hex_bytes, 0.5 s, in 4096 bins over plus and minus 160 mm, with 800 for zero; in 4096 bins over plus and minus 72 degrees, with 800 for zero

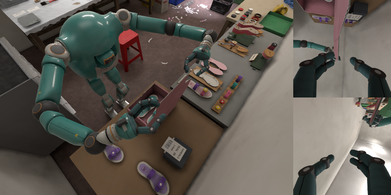R 43 406 190, 88 -27 39, -35 18 92, 38, tips 0 -28 145, 12 27 146, -12 27 147. L 235 504 450, -48 20 -86, 87 -1 -49, 38, tips 0 28 146, 12 -27 146, -12 -27 146. Base. Camera 1627, 1 86 51, 100 -1 0

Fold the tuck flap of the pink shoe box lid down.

B739B865C6B8A318E6B27800800800800800800800800800800800800800800800B30800800800800800800800800800800800800
